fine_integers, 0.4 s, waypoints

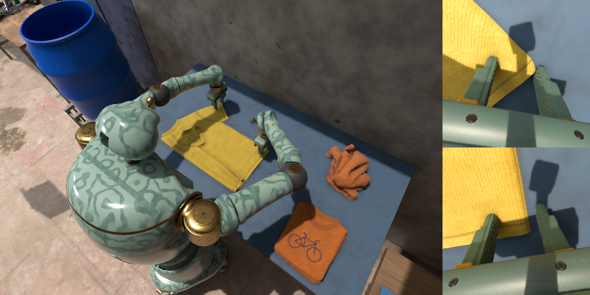R 562 -168 16, -1 0 -100, 100 -1 -1, 44. L 664 178 17, -1 0 -100, 100 -1 -1, 44. Base. Camera 6 -427 1020, 38 36 -85, 60 -80 -8
56201,-16778,1557,-22343,-22027,150,4411,66377,17769,1659,-22337,-22031,83,4443,0,0,0

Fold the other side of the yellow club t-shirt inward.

56169,-16834,1037,-22344,-22026,145,4412,66407,17795,1165,-22331,-22036,77,4443,9,0,0
